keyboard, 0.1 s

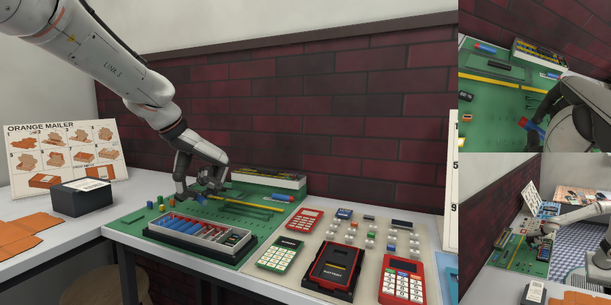R -81 257 677, -9 100 2, 85 7 52, 3, tips 25 49 155, 25 82 157, 9 64 89, -14 61 79, -31 59 72. Base. Camera 309, -1 20 98, 100 3 0

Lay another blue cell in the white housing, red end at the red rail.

> d1 s15 e8 j1 x3
